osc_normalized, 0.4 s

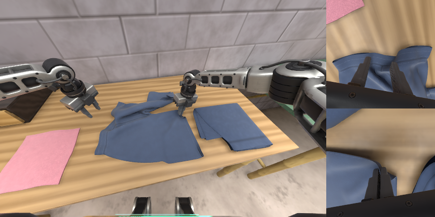R 508 -96 841, -9 14 -99, 38 -91 -16, 2. L 440 318 928, 8 2 -100, 92 -39 7, 39. Base. Head 0 48. Camera 119 0 1305, 67 0 -74, 0 -100 0

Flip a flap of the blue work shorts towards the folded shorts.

[0.072, -0.067, -0.084, 0.018, -0.004, 0.003, 0.69, 0.000, 0.000, 0.000, 0.000, 0.000, 0.000, 0.30, 0.000, 0.000, 0.000, 0.000, 0.000]
